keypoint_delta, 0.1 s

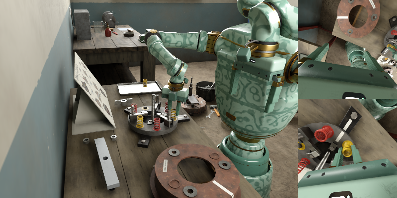R 123 508 900, -1 100 -1, 92 0 -40, 26. L 278 260 545, 0 100 0, -45 0 89, 110. Base. Camera 582, 1 44 90, 100 -2 0

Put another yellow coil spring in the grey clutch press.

R500500500485500506514500493 L500500500
